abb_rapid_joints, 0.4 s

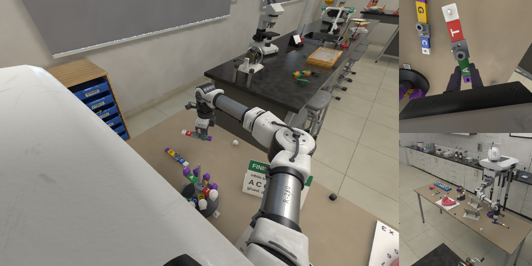R joints -10 89 -93 73 -89 87 -32, 668 448 97, -1 0 -100, 91 41 -1, 21. Torso joints 684. Base. Head 44 43. Camera 230 57 661, 53 51 -68, 69 -72 0
MoveAbsJ [-9.7,89.4,-92.8,72.9,-89.3,87.1,-31.6], vmax, fine, tool0;
g_MoveTo 20.6;
Set_torso [683.6];
Set_base [0.0,0.0,0.0];
Set_head [43.8,43.0];

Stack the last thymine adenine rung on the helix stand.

MoveAbsJ [-6.7,91.2,-91.8,80.2,-87.8,88.4,-8.9], vmax, fine, tool0;
g_MoveTo 0.0;
Set_base [0.0,0.1,0.0];
